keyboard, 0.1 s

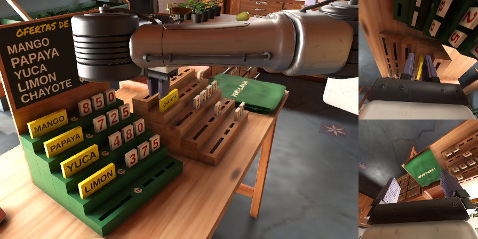R 462 144 1053, 0 100 0, -78 0 -62, 94. L -55 353 786, 0 100 0, -87 0 50, 22. Camera 573, 0 49 87, 100 -1 0

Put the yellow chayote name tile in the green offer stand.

L> d6 r3 w21
